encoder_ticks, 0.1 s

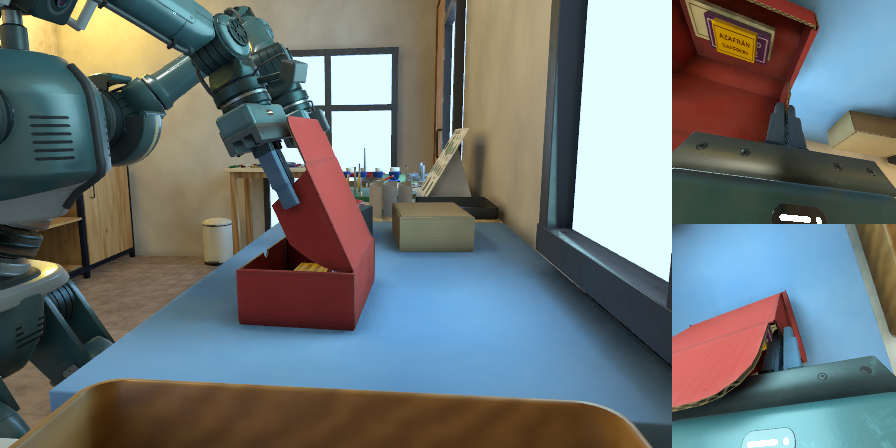R joints 130 26 -124 108 -84 61 82, 498 -101 170, 42 0 -91, -9 -100 -4, 2. L joints 132 26 -126 108 -81 59 79, 498 107 169, 40 1 -92, -8 100 -3, 2. Torso joints 346. Base. Camera 681 -736 250, -19 97 -17, 98 19 -1
3528,2348,642,3277,1092,2739,2975,2,3551,2340,610,3273,1124,2721,2948,2,346,0,0,2048

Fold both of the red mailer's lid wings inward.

3537,2353,607,3412,873,2711,3197,0,3534,2363,606,3411,875,2716,3179,0,347,0,0,2048
